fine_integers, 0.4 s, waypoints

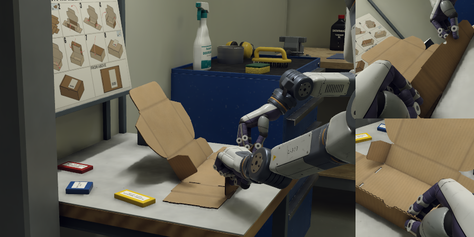R 368 -47 56, -7 41 -91, 98 19 1, 0, tips 16 40 124, 22 52 126, 4 52 125, -13 48 121, -28 50 109. L 349 167 39, 45 -41 -80, -54 59 -60, 0, tips 21 -44 80, 18 -47 124, 6 -43 74, -10 -41 66, -22 -39 59. Base. Camera -64 1410 477, 40 -89 -22, -91 -41 1
36821,-4656,5552,-17737,-21549,-3933,0,1615,3966,12416,2226,5210,12582,406,5198,12452,-1267,4850,12099,-2788,4992,10926,34949,16708,3889,-10147,25437,-8286,0,2114,-4432,8041,1769,-4744,12446,627,-4344,7424,-971,-4066,6593,-2221,-3881,5945,0,0,0

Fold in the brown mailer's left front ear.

36773,-4705,4958,-17784,-21559,-3809,24,1321,6702,11161,1884,3201,11587,412,5083,12409,-1089,4140,11734,-2781,4989,10927,39249,14984,4121,-6498,27330,-8820,0,2112,-4370,8046,1728,-4825,12434,594,-4334,7388,-969,-4063,6598,-2218,-3882,5938,-1,14,1
